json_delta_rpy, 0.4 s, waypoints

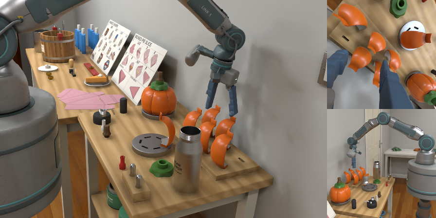R 690 52 173, -9 13 -99, -55 82 16, 77. Base. Camera 129 -902 622, 34 85 -40, 93 -35 5

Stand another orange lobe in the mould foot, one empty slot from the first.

{"arm": {"position": {"x": 37.0, "y": -0.7, "z": -21.7}, "rotation": {"roll": 0.1, "pitch": -0.4, "yaw": -30.0}}, "base": {"forward": 0.0, "left": -0.3, "turn_left": 0.0}}
